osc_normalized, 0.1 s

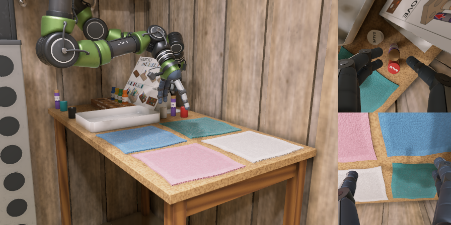R 399 -281 948, 17 0 -98, 0 100 0, 126, tips 0 -75 146, 12 74 147, -12 74 147. L 636 48 933, -8 15 -99, 87 49 0, 40, tips 0 29 145, 12 -28 147, -12 -28 147. Base. Camera -261 -1185 1167, 56 80 -22, 82 -58 1

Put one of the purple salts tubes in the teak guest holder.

[0.000, 0.000, 0.000, 0.000, 0.000, 0.000, -1.00, 0.000, 0.000, 0.000, 0.000, 0.000, 0.000, 0.000, 0.000, 0.000, 0.000, 0.000, -0.019, 0.000, 0.000, 0.000, 0.36, 0.000, 0.000, 0.000, 0.000, 0.007, 0.000, 0.000, 0.000, 0.000, 0.000, 0.000, 0.000]
